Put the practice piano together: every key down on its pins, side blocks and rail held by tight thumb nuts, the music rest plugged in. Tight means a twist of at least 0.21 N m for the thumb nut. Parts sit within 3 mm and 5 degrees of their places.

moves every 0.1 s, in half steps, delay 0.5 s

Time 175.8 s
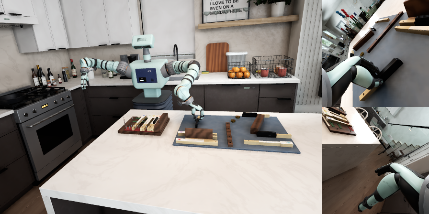C519 R345585644500600500497500400080t513490603i520589604m505590605e337549740 L546629546500600500404500526007t513470604i520451605m505451605e552557615

L503458503
L502448501
L501440502
L501438502
L501440502
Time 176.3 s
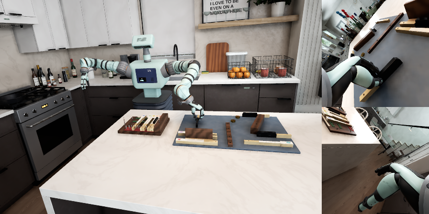C519 R345585644500600500497500400080t513490603i520589604m505590605e337549740 L546626546500600500404500526006t513470604i520451605m505451605e553555616

L501448502
L501458502
L501472504
hold
L501496502
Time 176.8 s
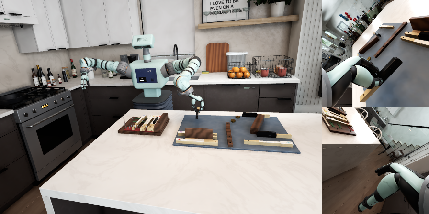C519 R345585644500600500497500400080t513490603i520589604m505590605e337549740 L546611546500600500404500526006t513470604i520451605m505451605e554549618

hold
hold
hold
B503502500
B513510500
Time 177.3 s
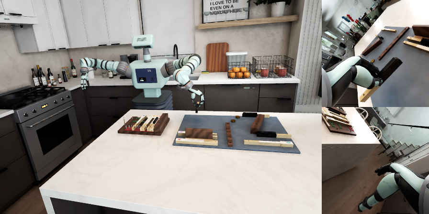C519 R345585644500600500497500400080t513490603i520589604m505590605e337549740 L546605546500600500404500526006t513470604i520451605m505451605e554547619

B526519500
B534525500
B536527501
B531523501
L500492506498500501500 B520515500
hold
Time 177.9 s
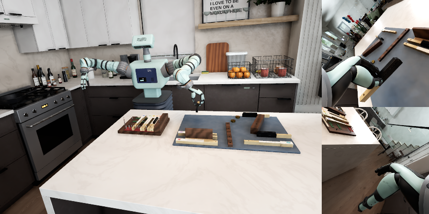C519 R346584640500600499497499400080t513490603i520589604m505590605e340549733 L547603541500600499404501526006t513470604i520451605m505451605e556547612

hold
hold
hold
hold
hold
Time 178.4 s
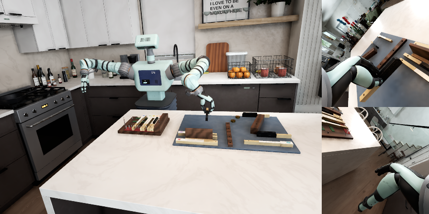C519 R354585620499600501497501400080t513490603i520589604m505590605e346550719 L555607522500600501403499526006t513470604i520451605m505451605e564546598

hold
hold
hold
Lt500491497m500506497
L496496501500504500500
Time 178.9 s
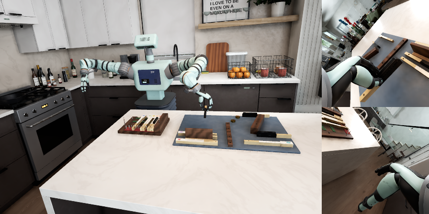C519 R353585621500600500497500400080t513490603i520589604m505590605e345549718 L554606523500600500403500526006t513470604i520451605m505451605e562547597

L490492501500512500500
L483488505500522500500
L474490510500532500500
L466494512500540500500
L458496514501548502500
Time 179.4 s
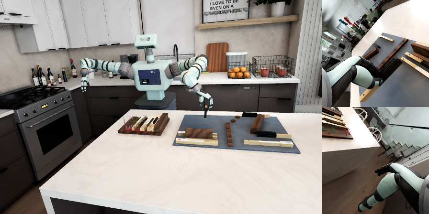C519 R353585623500600500497500400080t513490603i520589604m505590605e345549718 L554605524500600500404500527006t513470604i520451605m506451605e563546597

L454498513501552502500
L449498513501556502500
L449498513501558502500
L452498514499556502500
L450496514499556502500
